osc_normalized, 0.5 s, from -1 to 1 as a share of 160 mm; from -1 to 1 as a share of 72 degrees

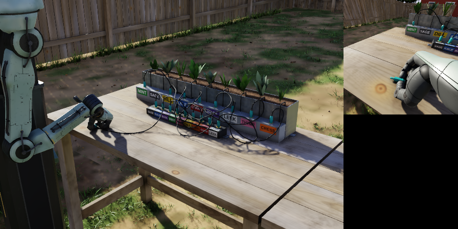R -43 343 -2, -51 -8 -86, -14 99 0, 1, tips 22 39 127, 26 66 130, 8 53 86, -14 49 77. Base. Camera 1410 -623 760, -64 66 -38, 73 69 -3

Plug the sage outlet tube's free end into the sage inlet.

[0.003, 0.005, 0.054, 0.000, 0.000, 0.000, 1.00, 0.004, 0.033, -0.008, 0.002, -0.028, -0.010, 0.001, 0.001, -0.044, 0.000, 0.007, -0.028, 0.000, 0.000, 0.000]
